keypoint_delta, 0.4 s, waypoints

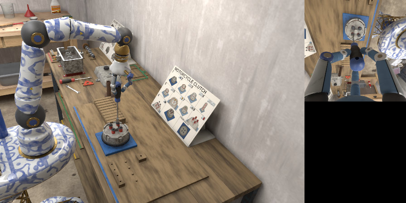R -116 603 991, -10 100 -1, -99 -10 -7, 28, tips 0 -21 146, 20 11 150, -19 11 150. Base. Camera 919, 4 56 83, 100 -7 0

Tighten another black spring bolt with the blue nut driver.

R494509500495498498524503500t500502500i494497498m506497498 B501500500
